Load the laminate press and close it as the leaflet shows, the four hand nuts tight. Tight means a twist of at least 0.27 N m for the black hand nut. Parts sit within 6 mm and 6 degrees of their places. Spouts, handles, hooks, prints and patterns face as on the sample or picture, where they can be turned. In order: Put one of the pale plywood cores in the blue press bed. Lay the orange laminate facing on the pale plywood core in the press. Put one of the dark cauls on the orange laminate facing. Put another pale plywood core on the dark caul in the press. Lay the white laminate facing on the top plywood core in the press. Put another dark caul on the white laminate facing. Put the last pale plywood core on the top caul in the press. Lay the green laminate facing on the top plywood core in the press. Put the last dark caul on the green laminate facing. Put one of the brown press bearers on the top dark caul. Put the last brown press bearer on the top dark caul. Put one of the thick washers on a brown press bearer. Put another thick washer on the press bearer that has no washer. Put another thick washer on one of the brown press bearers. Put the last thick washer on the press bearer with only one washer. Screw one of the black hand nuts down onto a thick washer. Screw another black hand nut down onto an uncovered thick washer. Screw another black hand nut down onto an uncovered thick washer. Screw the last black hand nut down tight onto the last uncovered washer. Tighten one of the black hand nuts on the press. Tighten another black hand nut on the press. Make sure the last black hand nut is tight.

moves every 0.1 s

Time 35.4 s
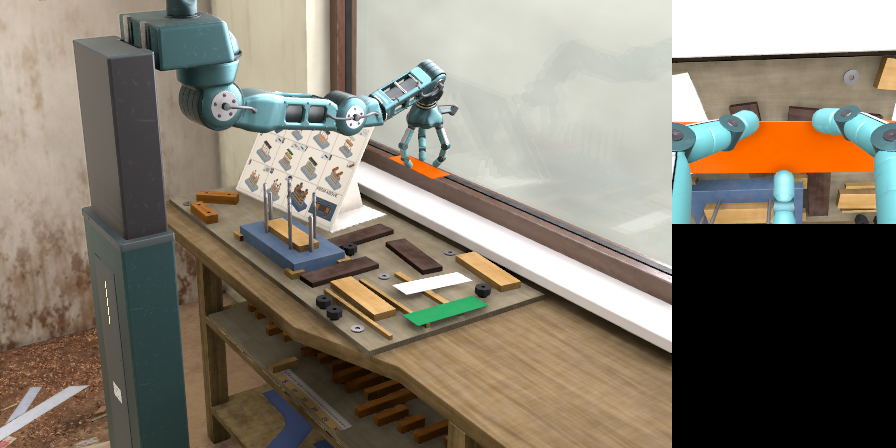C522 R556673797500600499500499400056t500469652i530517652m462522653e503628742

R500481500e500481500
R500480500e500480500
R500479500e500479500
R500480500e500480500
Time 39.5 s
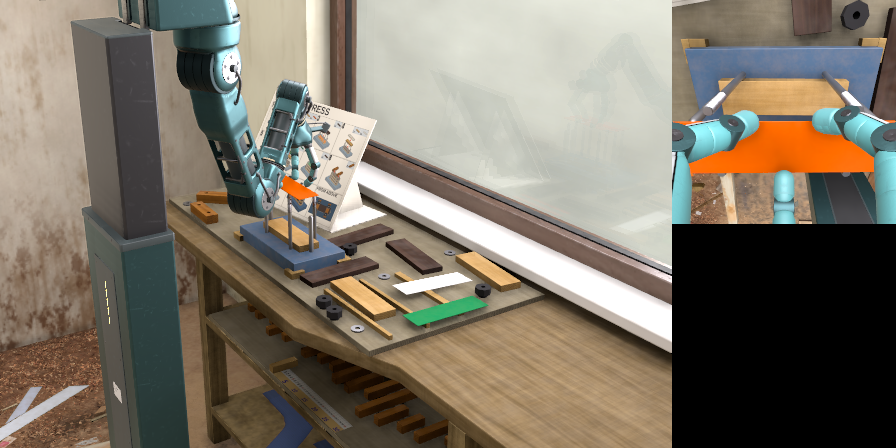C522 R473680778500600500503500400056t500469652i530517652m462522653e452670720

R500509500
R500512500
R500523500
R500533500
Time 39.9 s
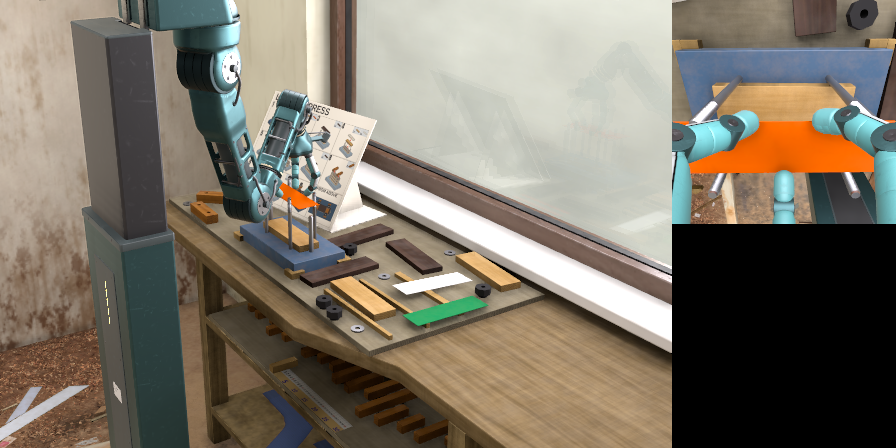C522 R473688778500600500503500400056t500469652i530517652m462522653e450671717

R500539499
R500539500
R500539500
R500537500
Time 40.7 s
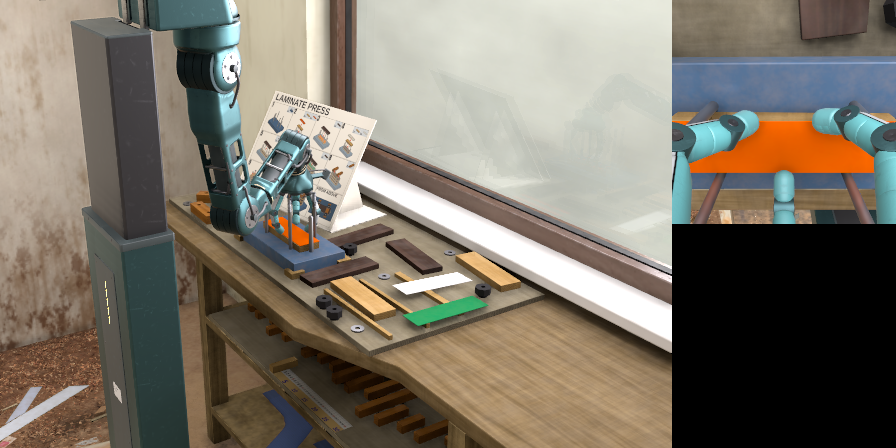C522 R473710778500600500503500400056t500469652i530517652m462522653e444674706

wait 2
R500500500t500498500i499500499m507496498
Rt500490500i506504500m501499499
Rt500484501i511506501m497502500
Rt500486501i512507501m496502500
Ri508505500
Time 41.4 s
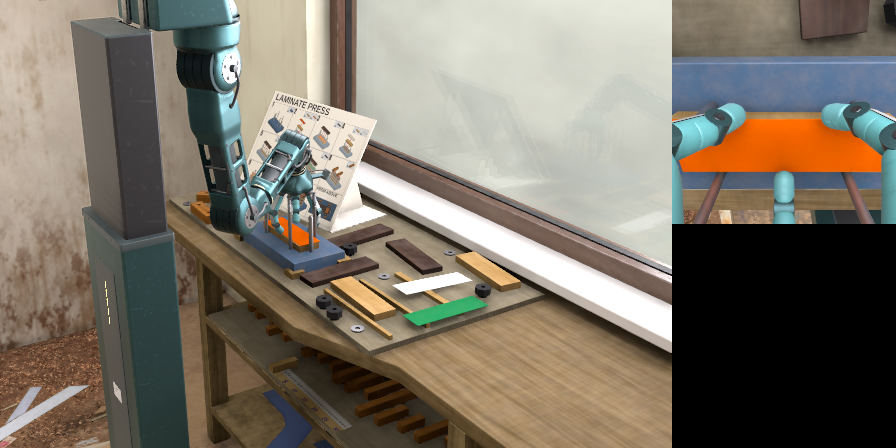C522 R473710778500600500503500400073t500455653i538522653m461523653e444674706

Ri503502500
hold
R500499500
R500495500
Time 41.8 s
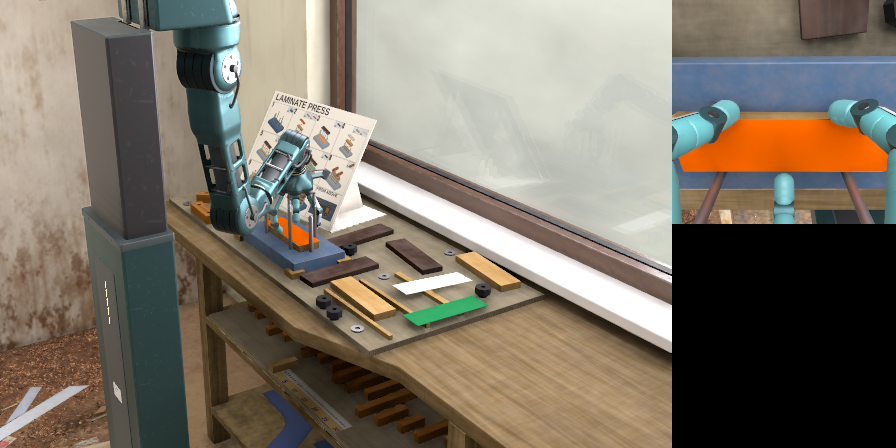C522 R473710778500600500503500400079t500452653i541524653m459524652e444674706

R500488500
R500475500
R500462500
R500456500
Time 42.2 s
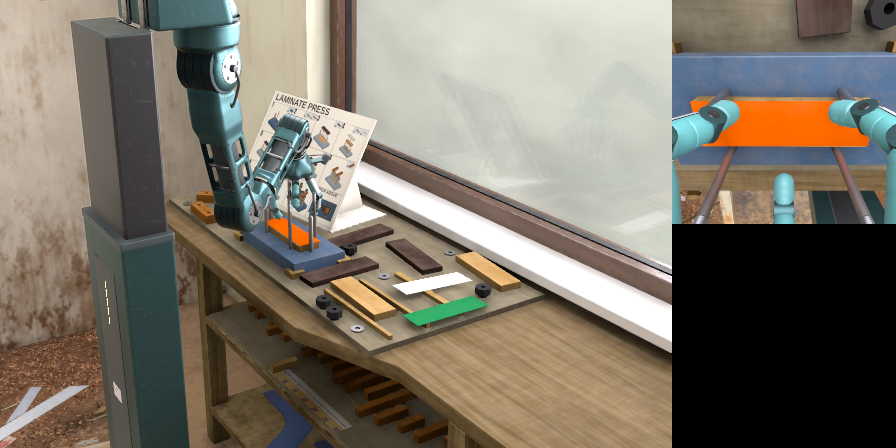C522 R473698778500600501503501400079t500452653i541524653m459524652e445674709

R500455500
R500455500
R503459501t500497500i502501500m498501500
R519477507499501500500t500493500i506503500m494504500
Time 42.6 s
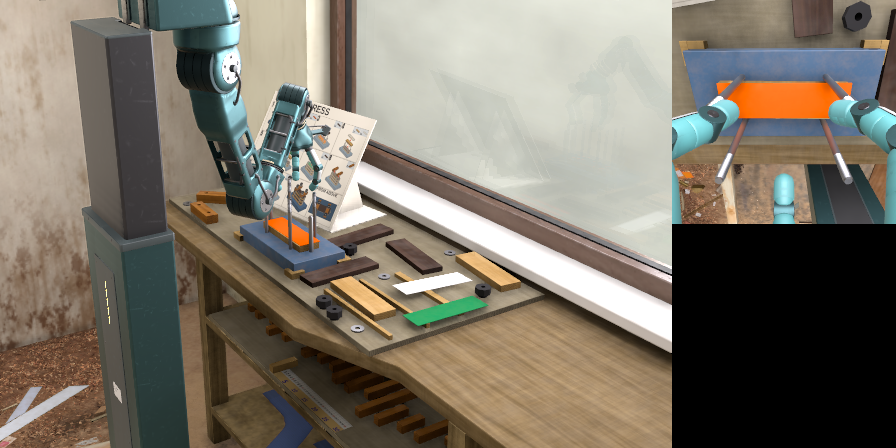C522 R475680778500600501502501400081t500451653i542524653m458524652e451670719

R537497512499503500500
R548507513500504500500
R550509511500505500500
R549510507500504500500
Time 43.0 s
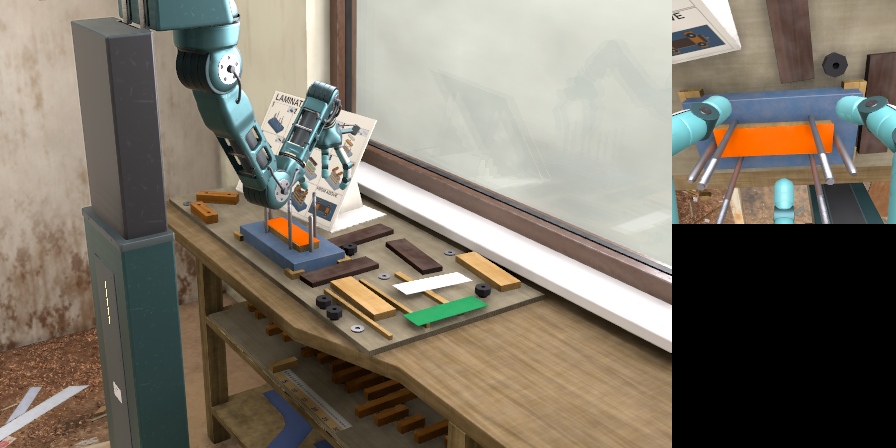C522 R494683783500600499496499400092t500446653i547527653m453527652e460666724

R548511504500504500500
R548511500501504499500
R548512496501503499500
R548514492501502499500
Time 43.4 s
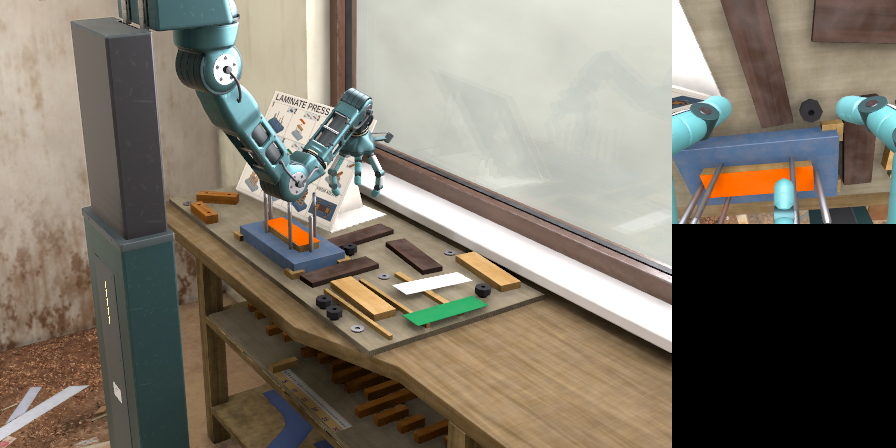C522 R515688783499600500492500400092t500445653i547527653m453527652e470662725

R547515489500502499500
R545516485500502499500
R543517482
R541519478
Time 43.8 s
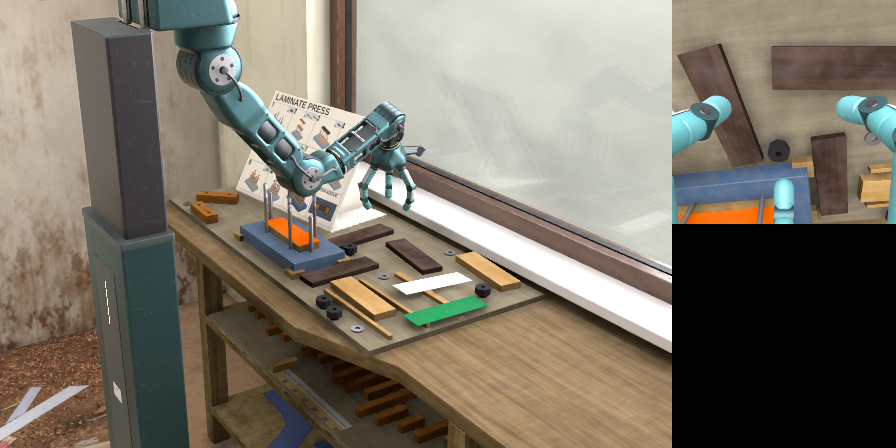C522 R534695776500600500490500401092t500445653i547527653m453527652e479657723

R538521477
R536524476
R531527477
R524527481
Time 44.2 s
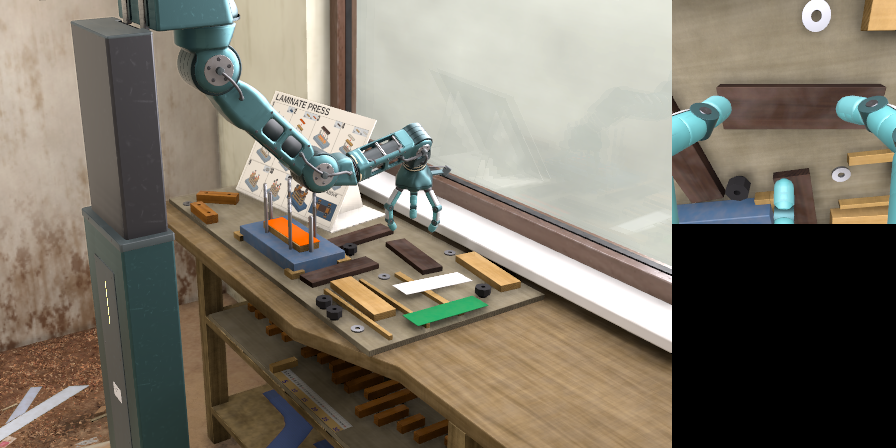C522 R548706766500600500490500401092t500445653i547527653m453527652e487654719

R515525487
R507519493
R502513497
R500506500
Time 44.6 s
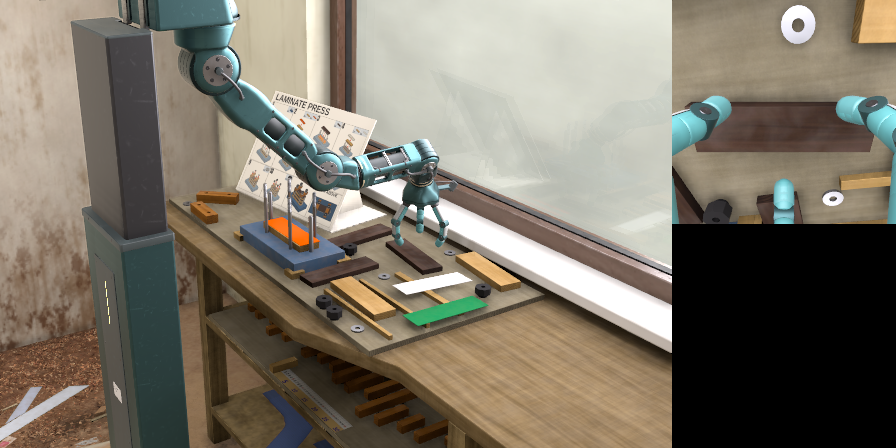C522 R551713763500600500490500401092t500445653i547527653m453527652e490652717

R500502500
hold
R500500500
R500501500
R500510500
R499519500
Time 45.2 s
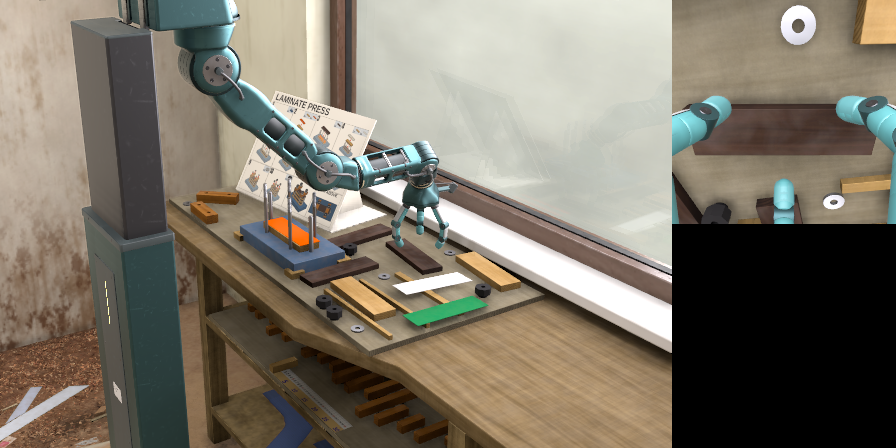C522 R551715763500600500490500401092t500445653i547527653m453527652e490652717

R499519500
R500514501
R500510501
R500509500
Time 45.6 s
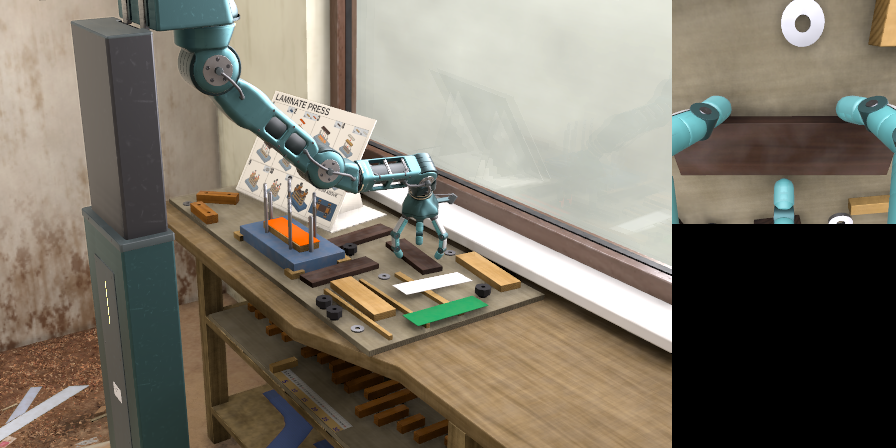C522 R551722763500600500490500401092t500445653i547527653m453527652e490651718

R500506500
hold
hold
Rt500503500i498499500m502499500
Rt500508500i493496500m507496500
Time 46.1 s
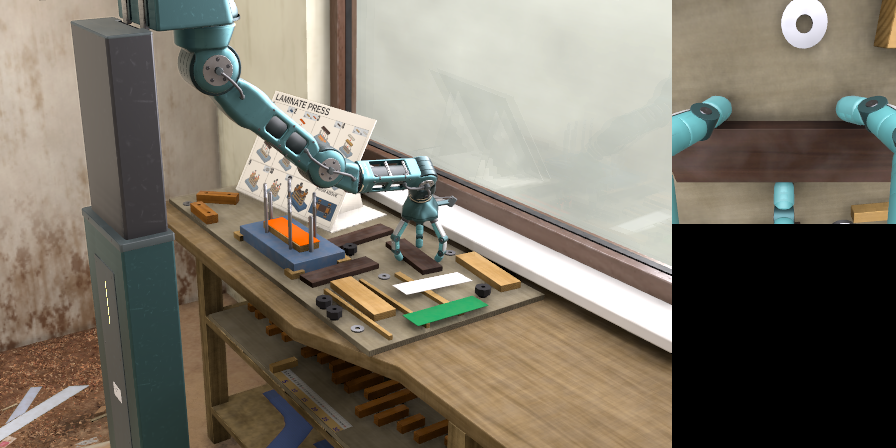C522 R551723763500600500490500401090t500447653i546527653m454527652e491651718

Rt500512500i490494500m510494500
Rt500512500i490494500m510494500
Rt500512500i489494500m498501500
Rt500499500i489494500
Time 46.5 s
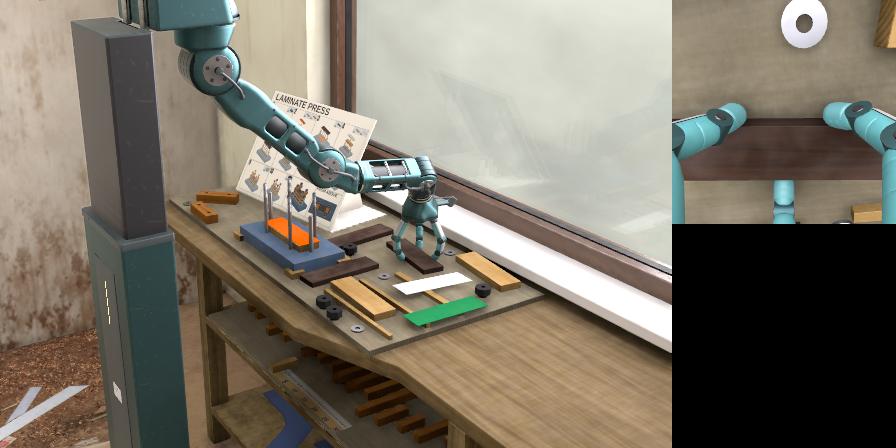C522 R551723763500600500490500401072t500459653i536521653m457525653e491651718

Ri489494500
Ri489493500
Rt500507499i497498499m504498500
Rt500513498i494496497m511494499
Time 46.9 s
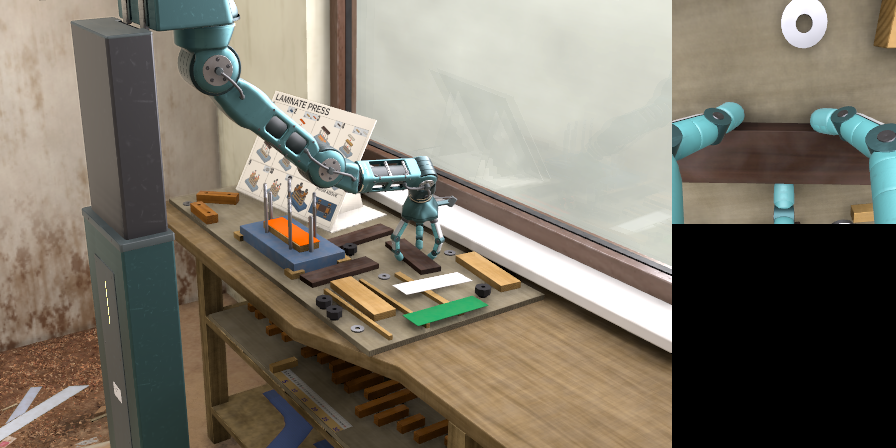C522 R551723763500600500490500401069t500459653i529517653m454526653e491651718

Rt500516497i490494495m517490498
Rt500511497i488493494m516490497
Ri489494496
hold
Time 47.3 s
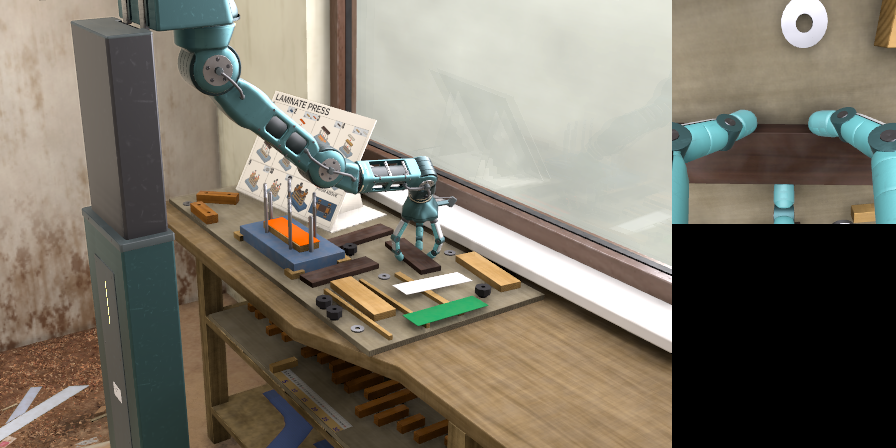C522 R551723763500600500490500401061t500467651i527515651m455526652e491651718

hold
R500495500
R500490500
R500485500
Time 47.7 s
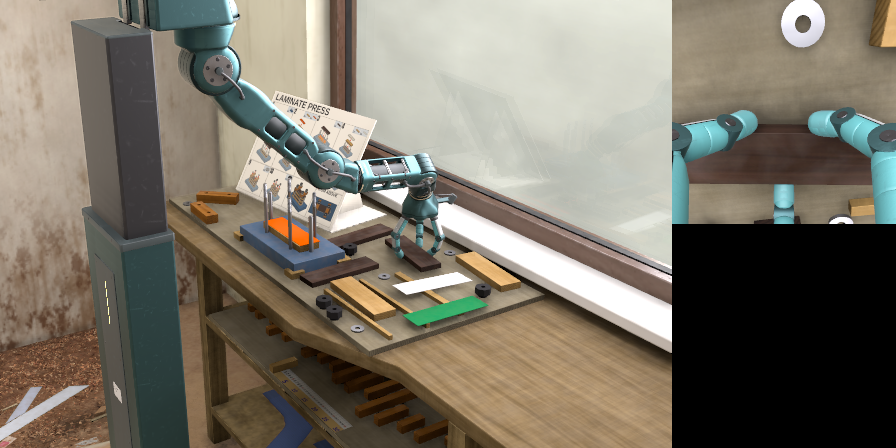C522 R551721763500600500490500401060t500467651i527515651m455526652e490651718

R499480500
R495467501
R489456502500499501500
R480454504500498501500
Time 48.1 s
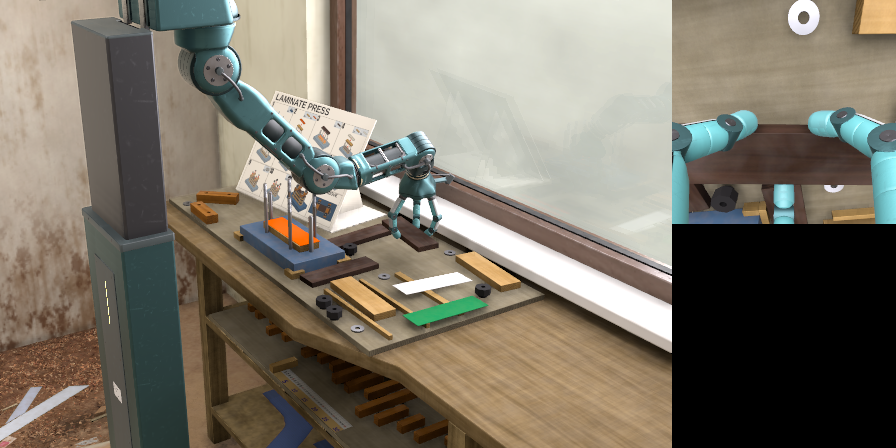C522 R548706764500600500491500400060t500468651i527515651m455526652e488654717

R472457505500497500500
R465463506499496500500
R461467508499496501500
R457472509500496501500
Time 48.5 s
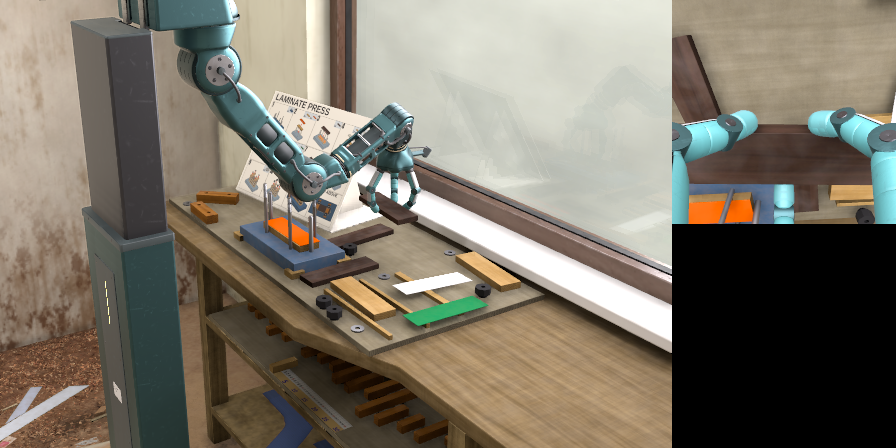C522 R533690767501600500496500400060t500468651i526515651m455526652e481658718

R455475509500496501500
R453478509500496501500
R452480509500496501500
R452482510500497501500
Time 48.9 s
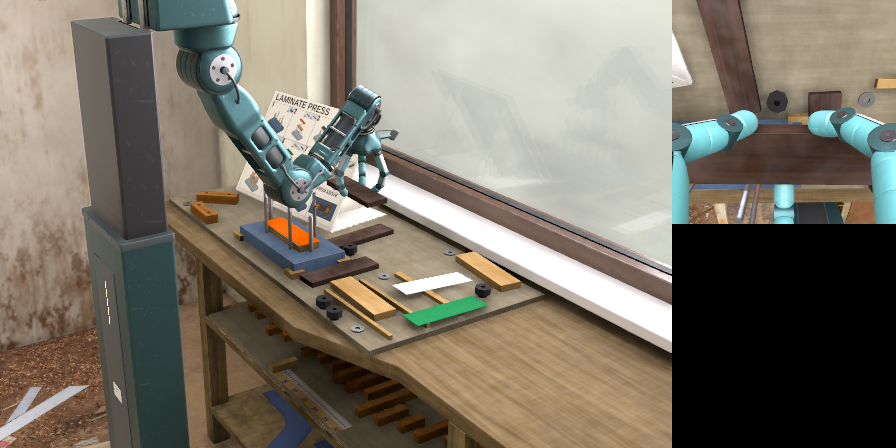C522 R513681770501600501501501400060t500468651i526515651m455526652e472663720

R452484510499498501500
R451487510499498501500
R450490510
R449492510
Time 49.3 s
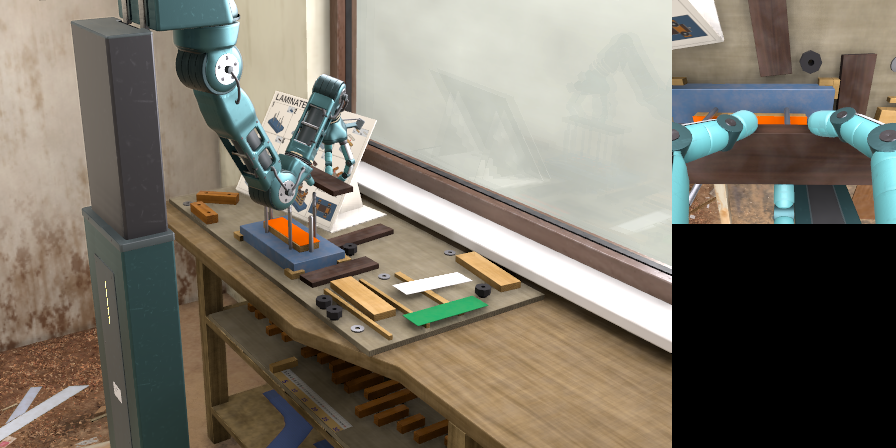C522 R492676775500600500503500400060t500468651i526515651m455526652e464665722

R450494509
R458498508
R468502506
R480505504
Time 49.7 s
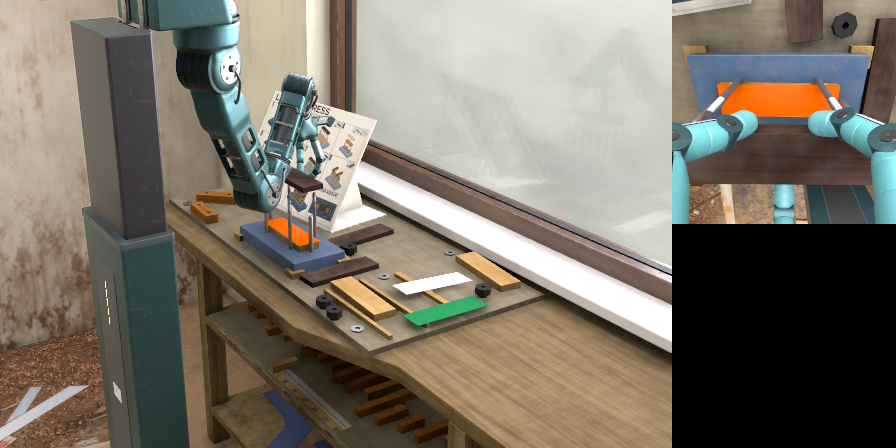C522 R476676778500600500503500400060t500468651i526515651m455526652e455668723

R489506502
R496504501
hold
R500500500
hold
R500500500
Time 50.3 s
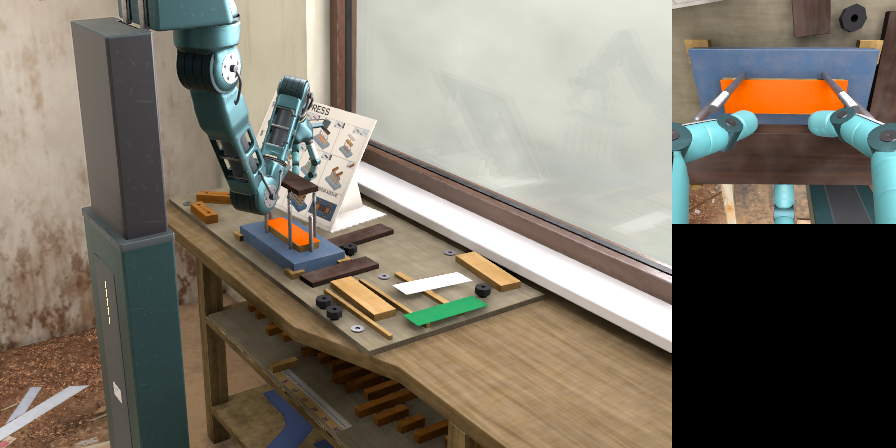C522 R474677778500600500503500400060t500468651i526515651m455526652e453669722

R500503499
R500506498
R500507499
R501507500
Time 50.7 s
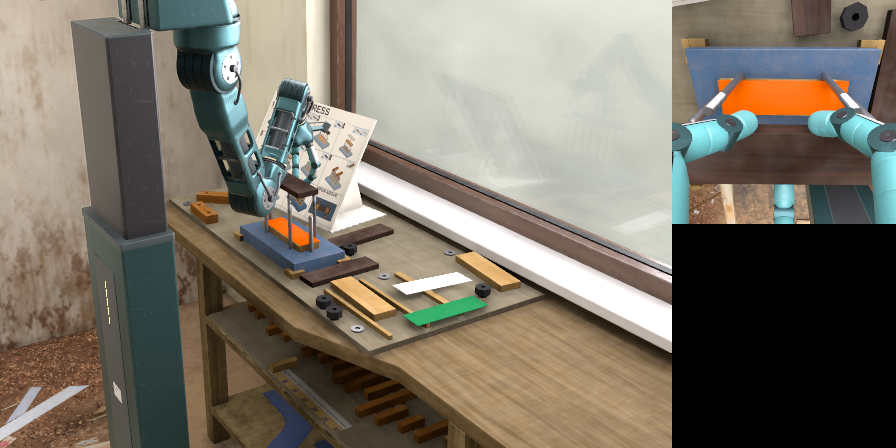C522 R474679778500600500503500400060t500468651i526515651m455526652e452669721

R500509500500499500500
R500513500
R500523500
R500532500
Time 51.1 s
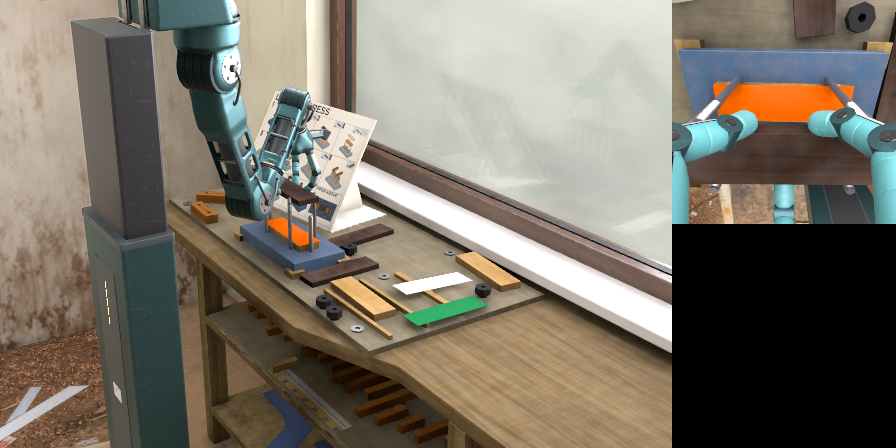C522 R474686778500600500504500400060t500468651i526515651m455526652e450671717

R500538499
R500538499
R500538500
R500536500501500500500
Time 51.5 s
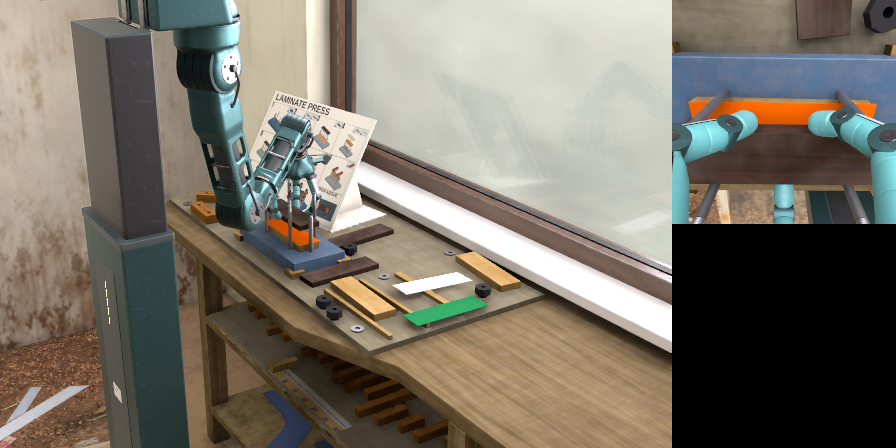C522 R474702778500600499504499400060t500468651i526515651m455526652e446674709

R499526500
R500515500
hold
hold
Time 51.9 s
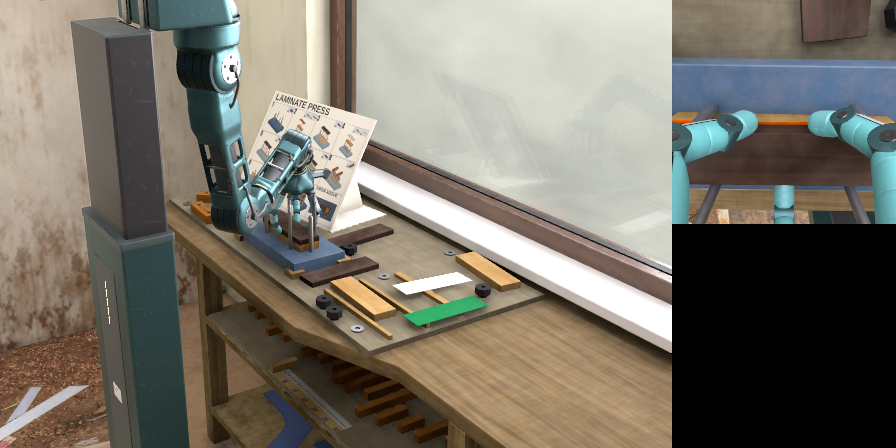C522 R474710778500600500504500400060t500468651i526515651m455526652e444674706

hold
R500501500i492495497
Rt500498500i498499499m512493499
Rt500487502i510506501m505497500
Rt500480502i519511501m499500500
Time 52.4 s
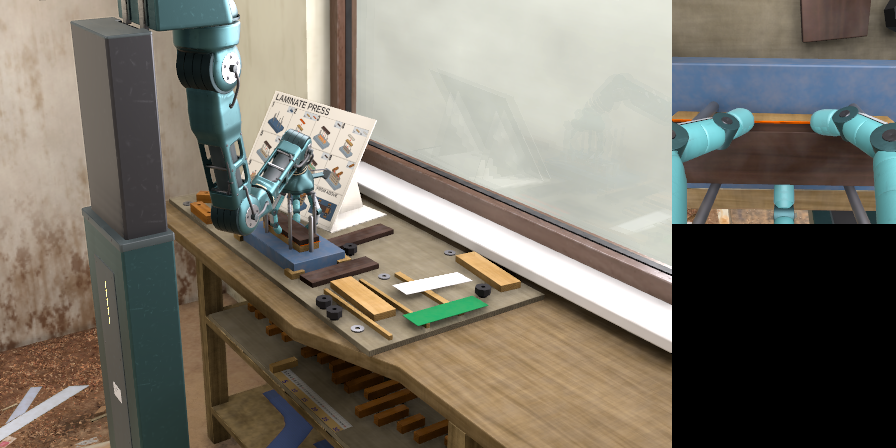C522 R474710778500600500504500400068t500461652i531518652m455526652e444674706

R500500500t500480501i520511501
Ri516509500m498501500
Rt500496500i506504500
Ri501501500
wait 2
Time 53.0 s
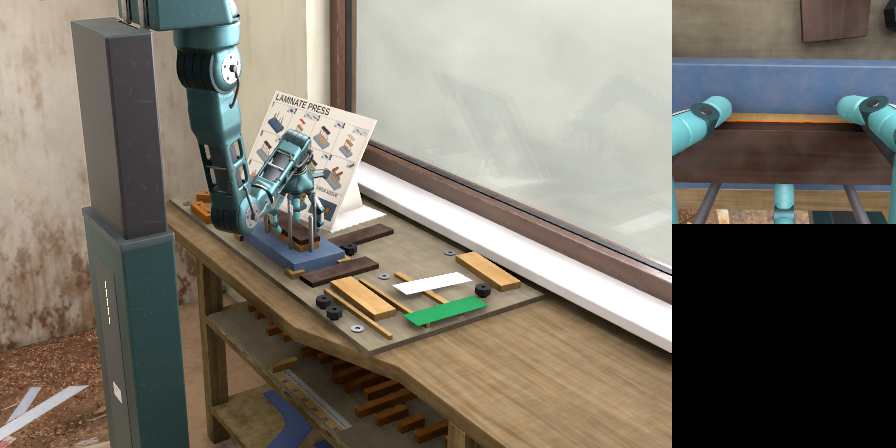C522 R474710778500600500504500400091t500446653i547527652m454527652e444674706

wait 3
R500499500
hold
R500495500
R500489500
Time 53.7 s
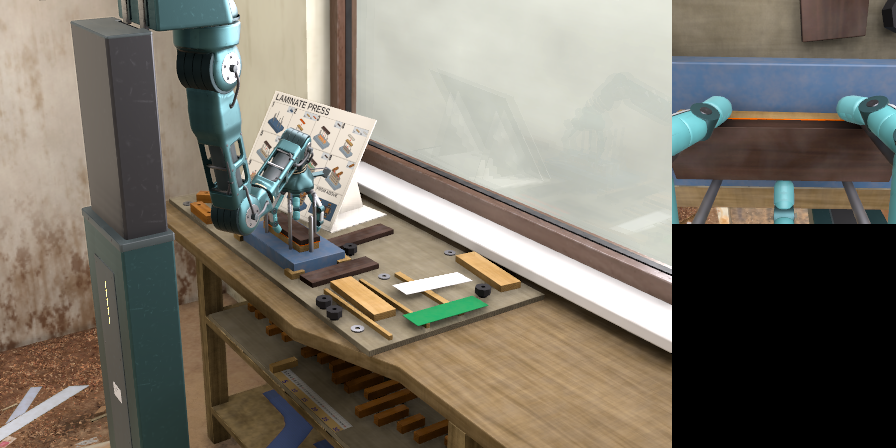C522 R474708778500600500504500400091t500446653i547527652m454527652e444674706

R500476500
R500463500
R500457500
R500456500
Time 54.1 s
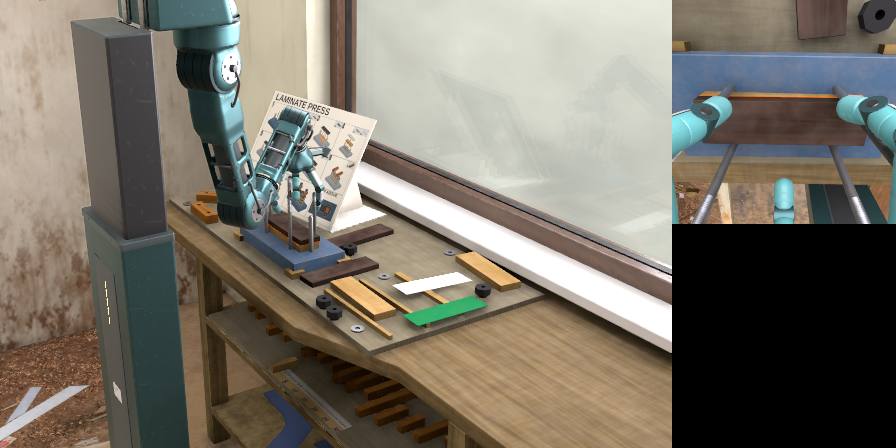C522 R474693778500600501504501400091t500446653i547527652m454527652e447673711

R500456500
R504458498499501500500t500503500i498499500m503499500
R520470491499506500500t500505500i496498500m504497500
R538482484500511500500i496498500
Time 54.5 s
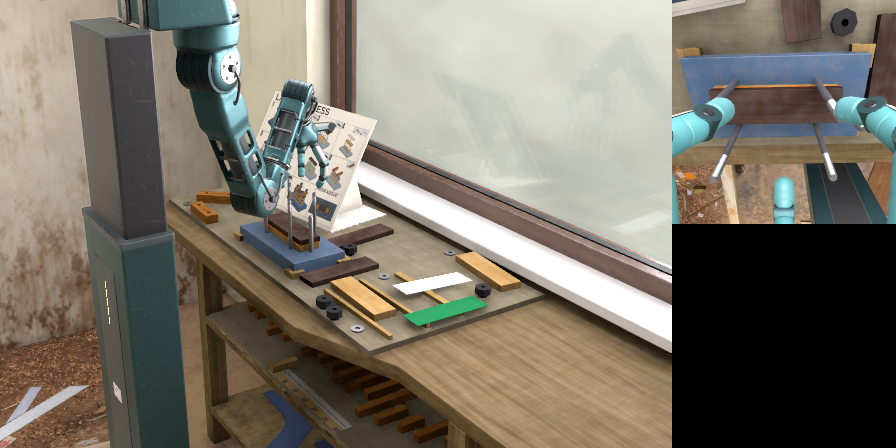C522 R479678775500600500498500400086t500449653i545526652m456525652e453669720

R547491478500514501500t500505500i496498500m504497500
R549494476500515500500t500505500i496498500m504498500
R548496475499515500500t500501500i499500500m501500500
R547497475499514500500t500504499i494497499m505497499
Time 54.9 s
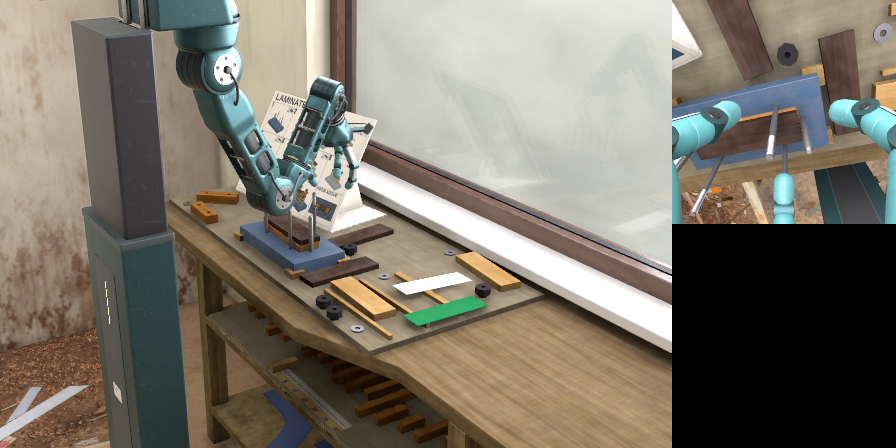C522 R500676765499600500477500403078t500453653i542524653m459524652e463667718

R547497474500514499500t500501500i498499500m501499500
R546497473500515499500t500504500i496498500m504498500
R546498471499515499500t500499500i500500501m499500500
R545498471500515499500t500499500m499500500
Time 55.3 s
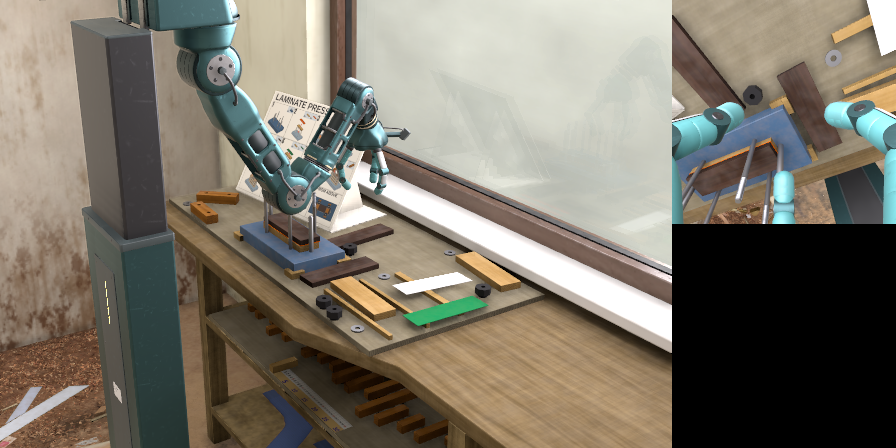C522 R520675753500600500456500410073t500455652i539522653m462522652e472665715

R544498470500515500500i501500500
R543497469500515500500
R542497467499515499500
R541498466499515499500
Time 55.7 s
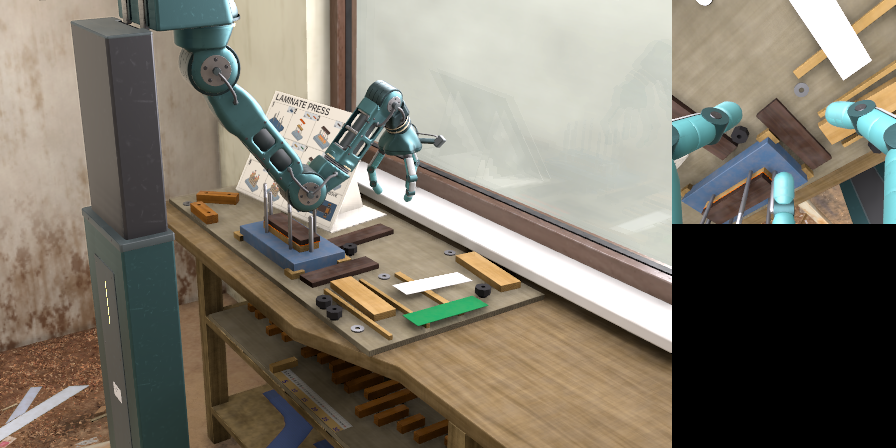C522 R538674740499600500437500422074t500454652i539523653m461523652e481661710

R541498465500515499500
R540498465500515499500
R539498464500515499500
R539498463500515500500
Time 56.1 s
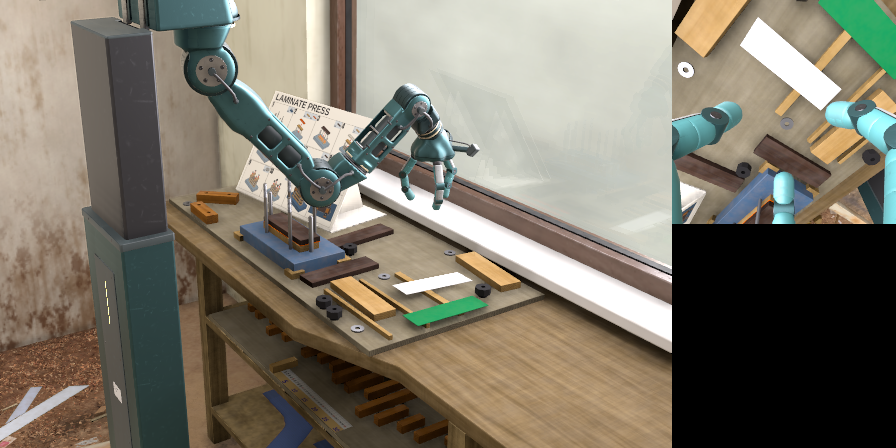C522 R555673724499600501422500438074t500454652i539523652m461523652e489656704

R538498461500515500500
R536498461499515499500
R535499460499514499500
R534499460500514499500
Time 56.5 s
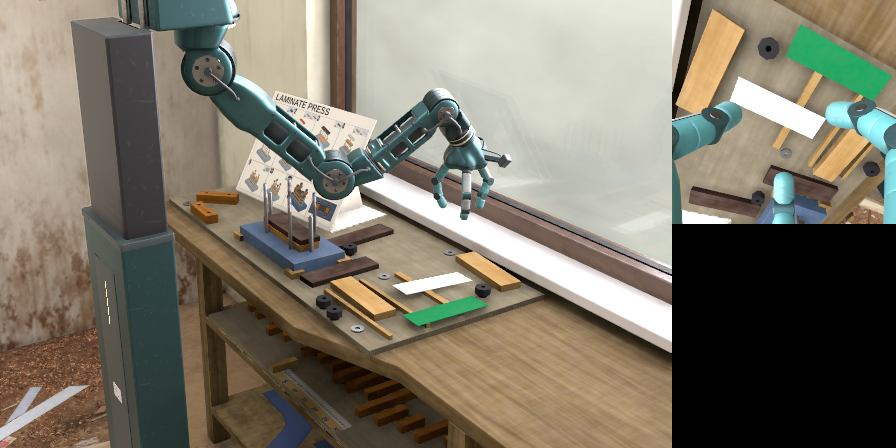C522 R570672707499600500410499456074t500454652i539523652m461523652e498649697

R534498458500515499500
R533498458500515499500
R532499457499515499500
R530499458499514500500
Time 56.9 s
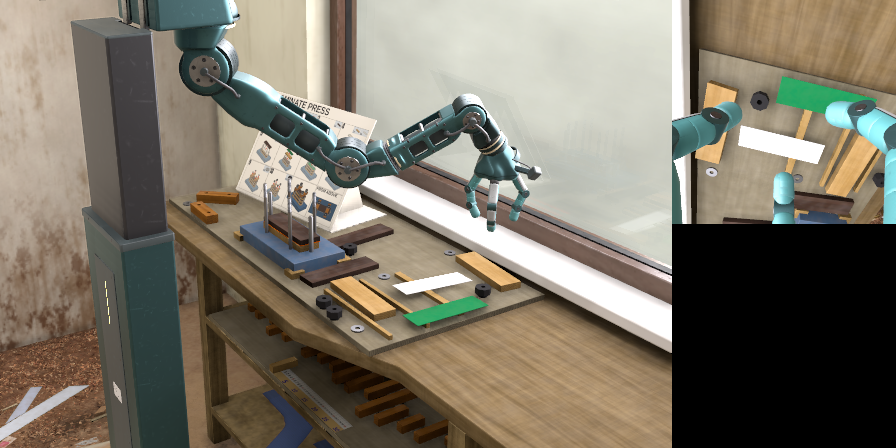C522 R584672689499600500403499477074t500454652i539523652m461523652e505640689

R525499463500512500500
R520499471500509499500
R513499480499506499500
R508499488499504499500
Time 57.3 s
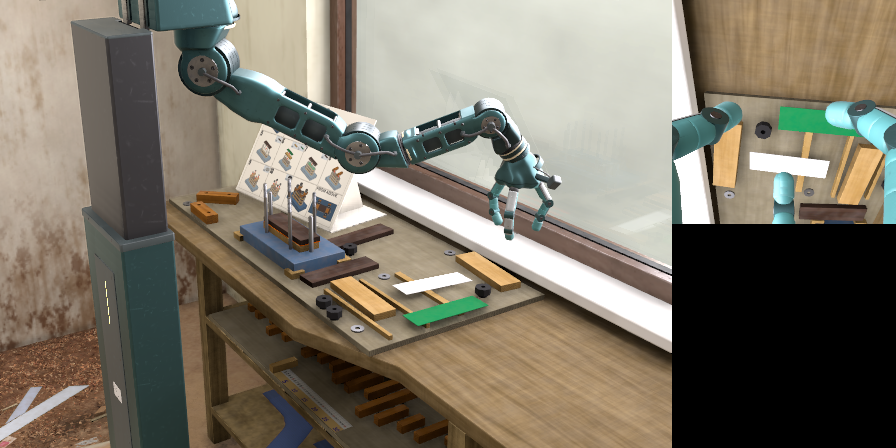C522 R592671678499600500401499489074t500454652i539523652m461523652e511631683

hold
R501500499
hold
hold
B500500504
